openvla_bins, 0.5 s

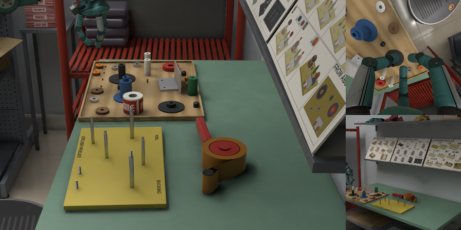R -245 -234 1676, 0 90 43, -51 -37 78, 23, tips 0 -20 152, 17 10 152, -17 10 152. Base. Camera 688, 1 -90 -44

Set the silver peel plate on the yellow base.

190 70 105 120 121 124 42 128 128 128 128 128 128 128 128 128 128 128 128
